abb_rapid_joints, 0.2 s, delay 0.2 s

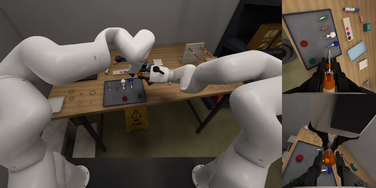R joints 46 12 -36 125 108 78 -167, 546 -12 181, 18 98 -4, 84 -13 53, 33. L joints 60 11 -23 95 -23 68 129, 550 46 197, 37 25 -89, 93 -15 34, 19. Camera -24 0 644, 66 0 -75, -1 -100 0
T_ROB_R: MoveAbsJ [46.0,11.6,-35.7,124.8,107.9,78.2,-166.7], vmax, fine, tool0;
T_ROB_R: g_MoveTo 32.9;
T_ROB_L: MoveAbsJ [60.0,10.7,-22.6,95.2,-23.0,68.1,129.4], vmax, fine, tool0;
T_ROB_L: g_MoveTo 18.6;

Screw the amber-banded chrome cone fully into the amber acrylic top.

T_ROB_R: MoveAbsJ [43.5,11.9,-33.0,124.2,107.8,78.1,-123.2], vmax, fine, tool0;
T_ROB_R: g_MoveTo 23.4;
T_ROB_L: MoveAbsJ [59.9,10.6,-22.6,95.3,-23.0,68.0,129.3], vmax, fine, tool0;
T_ROB_L: g_MoveTo 0.0;
